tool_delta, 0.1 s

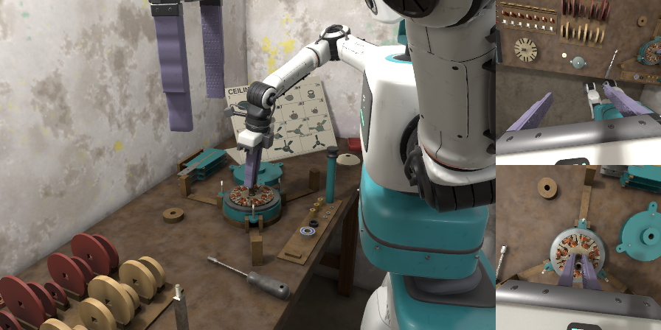R -8 522 1040, -13 99 7, 46 0 89, 16. L -63 134 487, 0 100 0, 20 0 98, 128. Base. Camera 626, -1 41 91, 100 3 0

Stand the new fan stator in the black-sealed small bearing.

R499499500500500500484 L499499500500500500500 B500500500
